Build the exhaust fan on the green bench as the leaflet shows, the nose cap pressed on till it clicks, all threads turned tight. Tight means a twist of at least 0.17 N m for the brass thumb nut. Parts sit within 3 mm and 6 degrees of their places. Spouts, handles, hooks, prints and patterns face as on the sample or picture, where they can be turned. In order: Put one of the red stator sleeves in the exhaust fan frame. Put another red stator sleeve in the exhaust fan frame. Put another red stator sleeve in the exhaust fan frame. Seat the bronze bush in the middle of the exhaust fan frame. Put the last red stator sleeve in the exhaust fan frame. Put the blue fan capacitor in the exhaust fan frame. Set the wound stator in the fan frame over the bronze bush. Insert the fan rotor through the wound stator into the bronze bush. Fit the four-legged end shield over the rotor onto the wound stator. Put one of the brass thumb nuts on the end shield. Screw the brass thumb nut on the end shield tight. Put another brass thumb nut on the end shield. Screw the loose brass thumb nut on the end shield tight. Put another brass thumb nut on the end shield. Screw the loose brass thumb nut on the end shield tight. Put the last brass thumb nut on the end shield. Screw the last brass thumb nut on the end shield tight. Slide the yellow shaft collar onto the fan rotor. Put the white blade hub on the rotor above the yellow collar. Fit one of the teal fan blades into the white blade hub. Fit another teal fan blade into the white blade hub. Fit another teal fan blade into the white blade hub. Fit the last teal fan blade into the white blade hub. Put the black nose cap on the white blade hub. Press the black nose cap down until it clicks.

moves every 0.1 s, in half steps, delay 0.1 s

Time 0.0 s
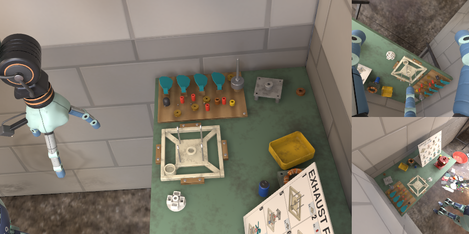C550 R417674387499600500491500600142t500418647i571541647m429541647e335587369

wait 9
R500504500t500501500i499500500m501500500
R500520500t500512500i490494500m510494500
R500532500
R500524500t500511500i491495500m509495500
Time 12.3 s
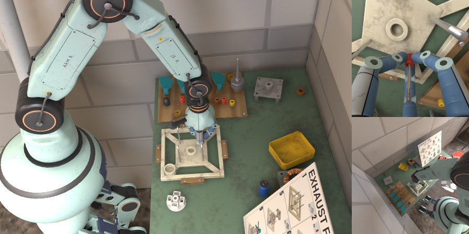C550 R493749440499600500509500600008t500487646i509505646m490505645e453609434

hold
R500500500t500510495i491492494m509493494
R500498500t500503498i497497498m503497498
Rt500499500i501501500m499501500
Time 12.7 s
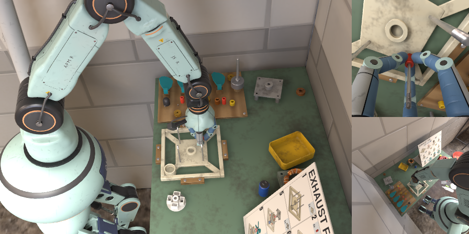C550 R493749440499600500509500600008t500487646i510505646m490505645e453609434

R500498500t500497500i503502500m497502500
Rt500495500i504502500m496503500
Rt500495500i506504500m495503500
Ri505503501m496503501
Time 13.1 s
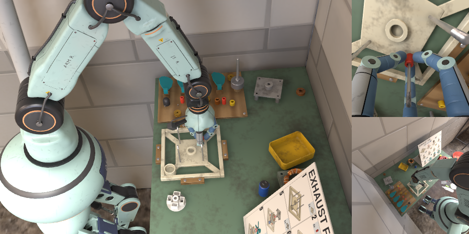C550 R493749440499600500509500600016t500482646i513507646m486507646e453609434

R500496500
R500478500
R500454500
R498428501
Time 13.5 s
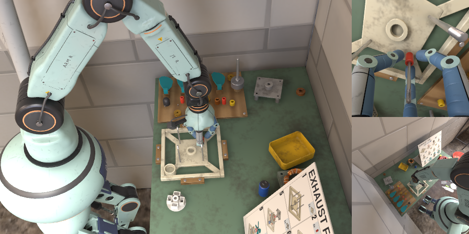C550 R493746440499600500509500600023t500480646i517510647m483510646e449606434

R499410503500502500500
R498406516500508500500
R496420534500516500500
R492454557501526502500
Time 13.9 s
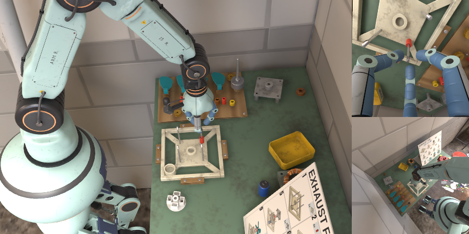C550 R493727442500600500513500599023t500480646i517510647m483510646e435597433

R490488573501532502500
R491508576500536500500
R491514572500536500500
R492516568502536499500
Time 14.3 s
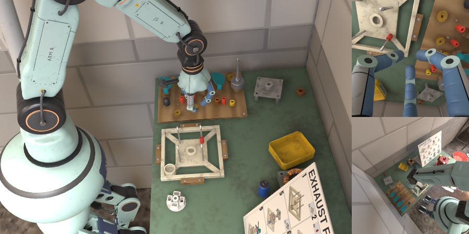C550 R491724457500600499537501593023t500480646i517510647m483510646e435598438

R492518568502538499500
R492522568503538501500
R491526570503536501500
R491532570502534499500
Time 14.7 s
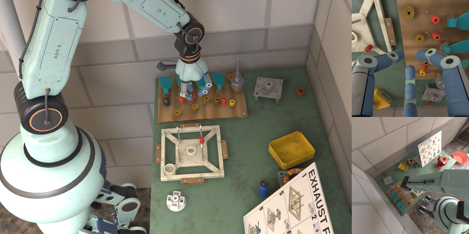C550 R489729472499600500561500579023t500480646i517510647m483510646e438602445

R490538568500532500500
R493542548500524500500
R496542523502512499500
R500526506502504499500
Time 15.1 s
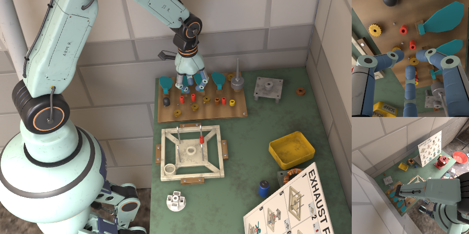C550 R487737485500600499576501565023t500480646i517510647m483510646e443607453

R501508502
hold
hold
R501508497502510499500
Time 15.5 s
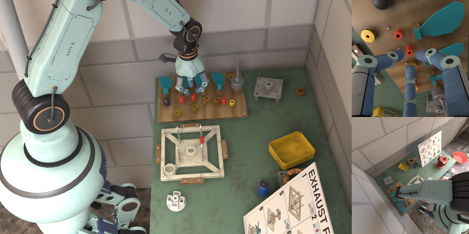C550 R487739485500600500577500564023t500480646i517510647m483510646e444608453

R501518497502518499500
R501528497500514500500
R501534497500508500500
R500530500
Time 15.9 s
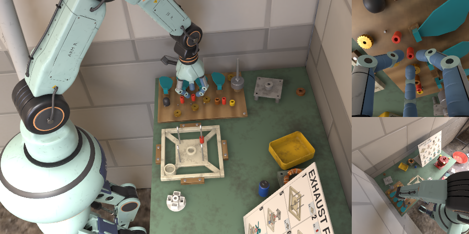C550 R487745485500600500583500556023t500480646i517510647m483510646e447611455

R500522500500502500500
R500512500
hold
hold
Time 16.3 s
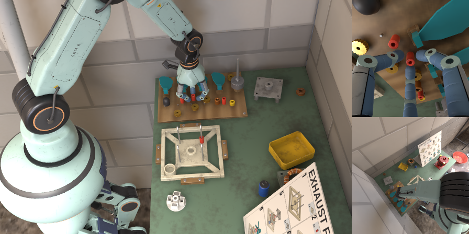C550 R487748485500600500583500555023t500480646i517510647m483510646e448612456

Rt500504500i496498500m504498500
hold
Rt500504500i496497500m504498500
Rt500504500i496497500m504497500
Rt500504500i496497500m504497500
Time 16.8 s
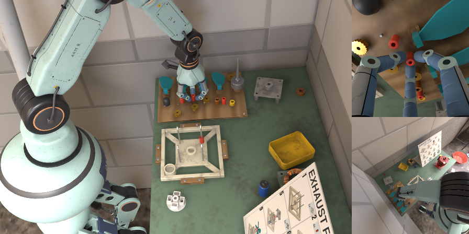C550 R487748485500600500583500555014t500484646i513507647m487507647e448612456

Rt500504500i495498500m504497500
Rt500501500i498499499m501499499
Rt500505498i493496496m507496496
Rt500510495i487492492m513493492
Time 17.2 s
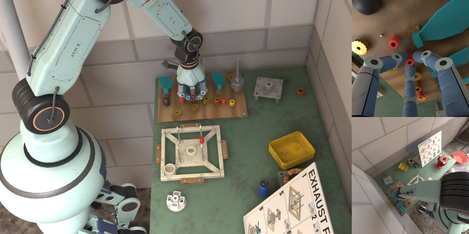C550 R487748485500600500583500555010t500486647i511506647m489506647e448612456

Rt500513493i484490489m517491489
Rm516491490
Ri485491490m514491491
Ri486491491
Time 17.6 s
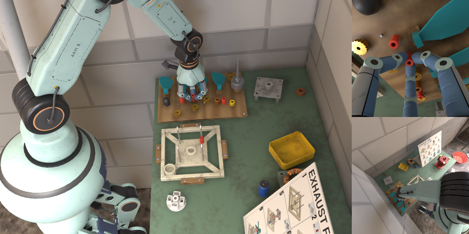C550 R487748485500600500583500555008t500487646i509506646m490506646e448612456

hold
hold
R500480500
R500456496
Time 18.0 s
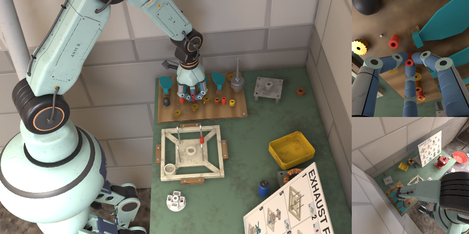C550 R487746485500600500583500555008t500487646i509506646m490506646e447611455

R501438476
R503430452
R507436429
R510448415
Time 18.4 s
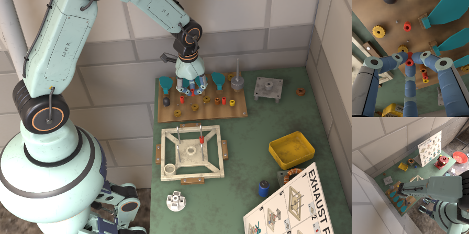C550 R488733475500600501583499555008t500487646i509506646m490506646e440603446

R511454406
R510458404
R509460402
R508464400i487490491
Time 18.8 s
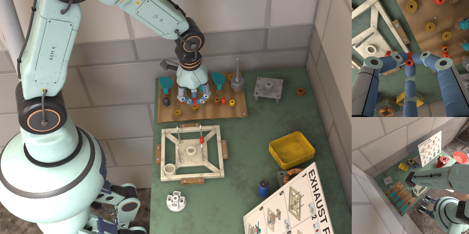C550 R490723454500600501583499555008t500487646i509506646m490506646e433597435

R510474399
R510484399496498501500
R510494399
R511504408
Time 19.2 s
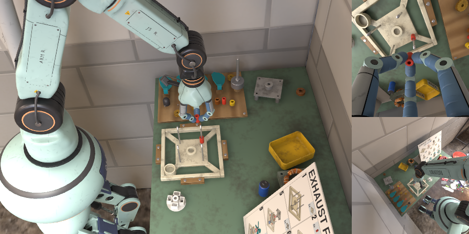C550 R492719432500600501583500556008t500487646i510505646m490506646e430595429

R508518432t500513493i487490491m513490492
R504528462
R502520484
R500506496
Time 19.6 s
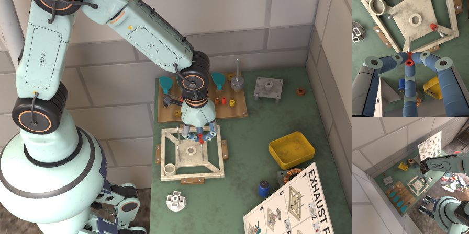C550 R493723422499600500583500556008t500487646i510505646m490505646e434596426

hold
hold
hold
R501506502
R501510502
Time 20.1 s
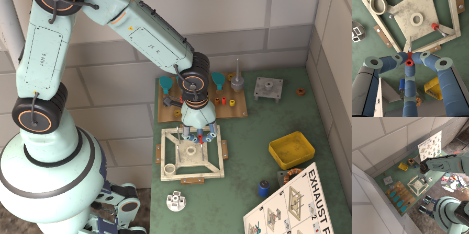C550 R493723422500600500583500556008t500487646i510505646m490505646e434596426

R503510501
R503510501
R501510502
R501510502i488489491
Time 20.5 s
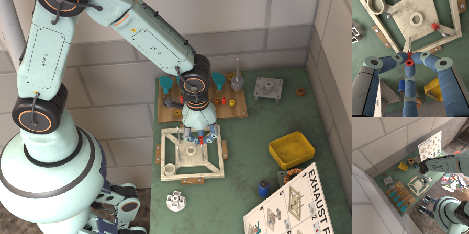C550 R494725422500600500583500556008t500487646i510505646m490505646e436597426

R500508500
R500508500
R500508500
R500508500
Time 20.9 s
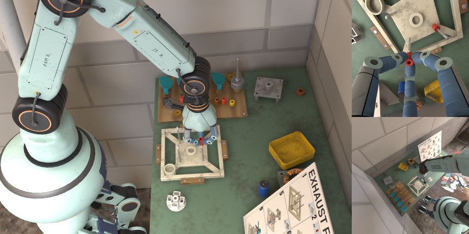C550 R494727422500600500583500556008t500487646i510505646m490505646e438598426

hold
hold
hold
R500518500
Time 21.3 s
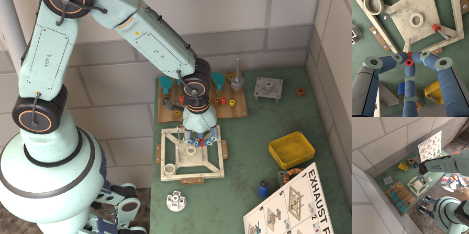C550 R494728422500600500583500556008t500487646i510505646m490505646e438598426

R500536500
R500548500t500514492i488490492m512490492
R500554500
R500556500
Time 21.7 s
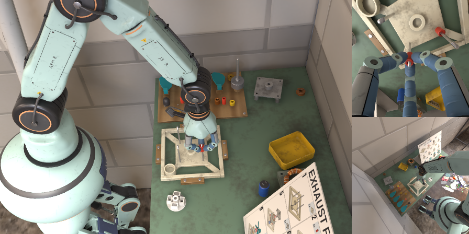C550 R494738422499600500583500556008t500487646i510505646m490505646e445603426

R500554500
R500544500
R500534500
R500518500
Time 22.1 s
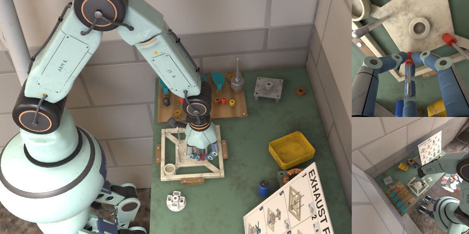C550 R494748422499600500583500556008t500487646i510505646m490505646e452608426

hold
hold
R500500500t500510495i491492494m509492494
R500498500t500504498i497497498m503497498
Rt500499500i501501500m499501500
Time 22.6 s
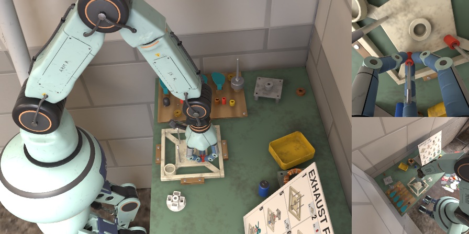C550 R494748422500600500583500556008t500486646i510505646m490505646e453608426

Rt500497500i503502500m497502500
Rt500495500i504502500m496502500
Rt500494500i507504500m494504500
Rt500497500i505503500
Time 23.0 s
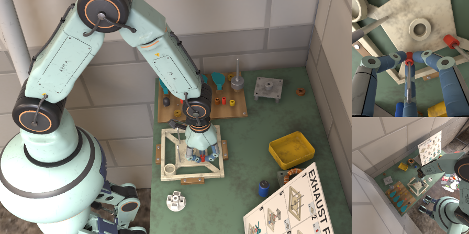C550 R494748422500600500583500556016t500482646i513507646m487507646e453608426

R500496500
R500480500
R500458500
R500430500
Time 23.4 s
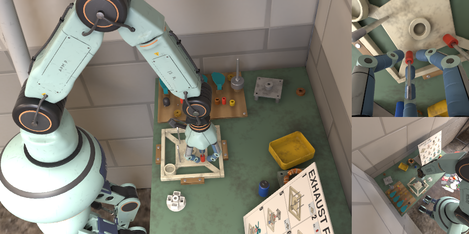C550 R494745422500600500583500556024t500480646i517509646m483510646e449606426

R499412503500502500500
R495408515500506500500
R491418531500514500500
R486446557501524502500
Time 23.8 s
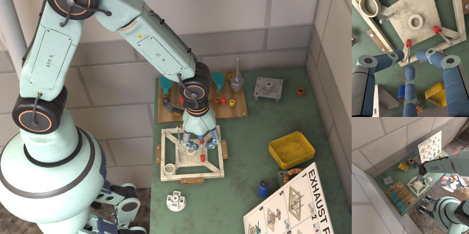C550 R493727425500600500585500553024t500480646i517509646m482510646e434597427

R481476578501530502500
R480492581500534500500
R479498579502536499500
R481504572503536501500
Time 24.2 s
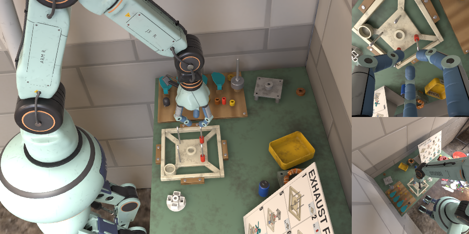C550 R489721441500600499595500532024t500480646i517509646m482510646e430595432

R482510569503536501500
R483514567502534499500
R482518565502534499500
R482522565503536501500
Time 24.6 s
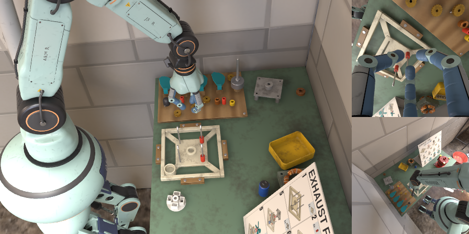C550 R485723456500600500600500506024t500480646i517509646m482510646e431596437

R483524567503536501500
R483526567500534500500
R480532570500534500500
R481538574502534499500
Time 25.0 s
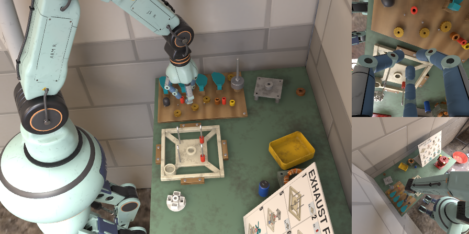C550 R481729470500600499598500480024t500480646i517509646m482510646e434599444

R484542569503530501500
R488544546503520501500
R493542522502512499500
R498524507
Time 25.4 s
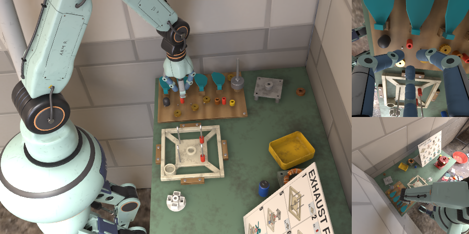C550 R478738482500600499592500462024t500480646i517509646m482510646e440604452

R498508501
hold
R500500500
R500502500
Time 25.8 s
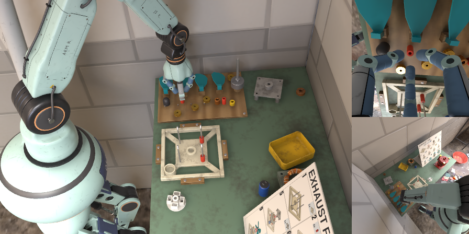C550 R478740483500600500592500460024t500480646i517509646m482510646e440605452

R500518500500504500500
R499534498501510502500
R502538499
R502534499500502500500
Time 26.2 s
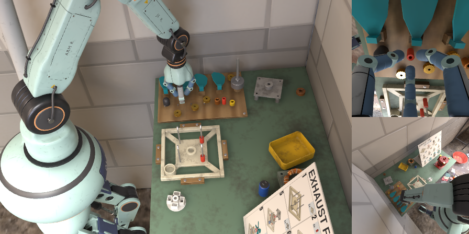C550 R478746483499600500590501456024t500480646i517509646m482510646e444608455

R500520500
hold
hold
Rt500504500i496498500m504498500
hold
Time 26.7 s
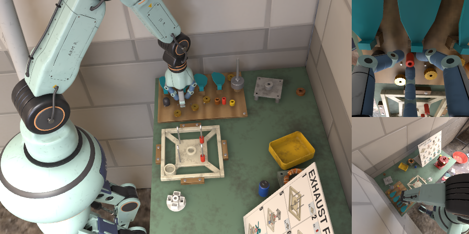C550 R478749483500600500590500456024t500480646i517509646m482510646e445610456

Rt500504500m504498500
Rt500504500i496498500m504498500
Rt500504500i496498500m504498500
Rt500504500i496498500m504498500
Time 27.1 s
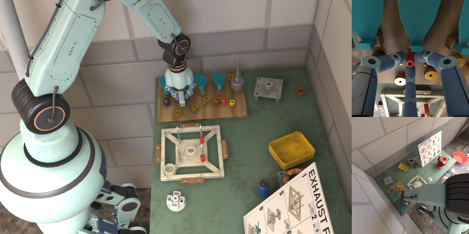C550 R478749483500600500590500456014t500485646i513507646m487508647e445610456

Rt500502500i498499500m504497500
R500502500t500502499i496498498m504498498
Rt500507496i490494494m510494494
Rt500511494i486492491m514492491
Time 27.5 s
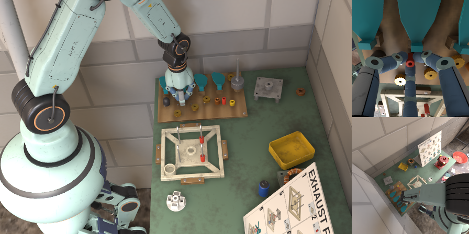C550 R478749483500600500590500456010t500487647i512506647m489506647e445610456

Rt500509496i489494494m510494494
hold
Rt500508496
hold
hold
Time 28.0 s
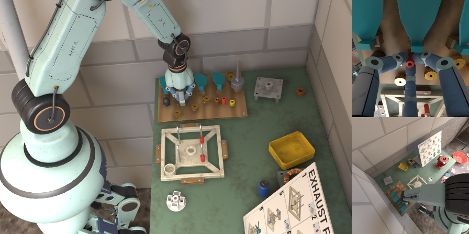C550 R478749483500600500590500456009t500487646i510506646m490506646e445610456

R500478500
R499454496
R499436481i491493494m509493494
R498428462500502500500
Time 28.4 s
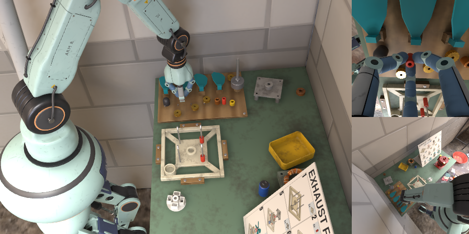C550 R478741481500600500590500457009t500487646i510506646m490506646e440605451

R499434436500504500500t500509496i490492494m510493494
R497446415498504501500t500511495i488492493m511492493
R497454405498506501500t500512494i487491492m513491492
R497458405498506501500t500513493i486491491m513491491
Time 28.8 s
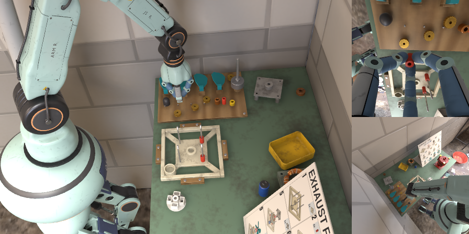C550 R477728464500600501588500453008t500487646i510506646m490506646e430596439

R497462403498504501500
R497468403498506501500
R498476400498506501500
R498484396497506499500
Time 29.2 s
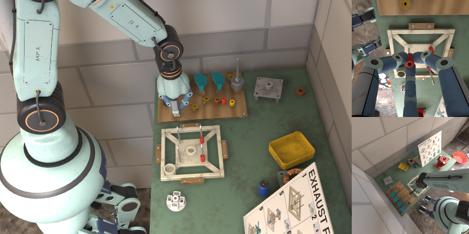C550 R476720443500600501586501450008t500487646i510506646m490506646e421591430

R499494397
R498506406498504501500
R500518434
R499528460
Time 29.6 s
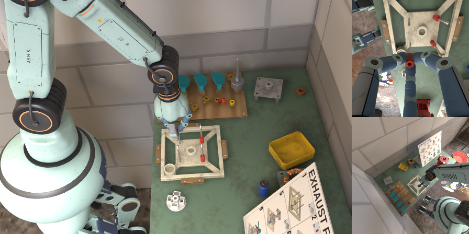C550 R476721424500600501585501447008t500487646i510506646m490506646e421591427

R500520483
hold
Ri487490492m512490492
R500500500
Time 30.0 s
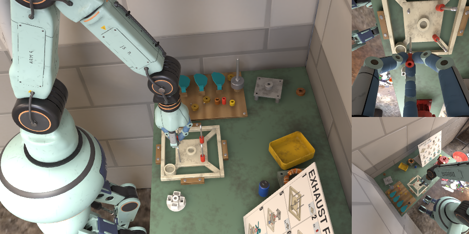C550 R476724422500600500585500447008t500487646i510506646m490506646e423592426

hold
R502504499
R501506497
R501508497
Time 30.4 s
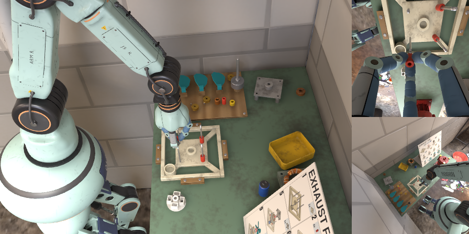C550 R476724422500600500585500447008t500487646i510505646m490506646e424592426

R499508498498500501500
R500508500
R502508499
R502508499
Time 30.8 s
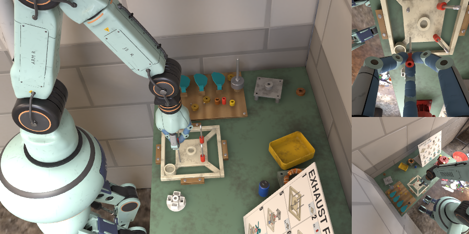C550 R476726421500600499585500447008t500487646i510505646m490506646e426593426

R500508500
R500508500
R500508500
R500508500
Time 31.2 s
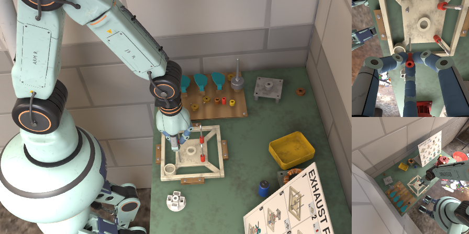C550 R476728421500600499585500447008t500487646i510505646m490506646e427593426

R500508500
hold
hold
hold
R499518498
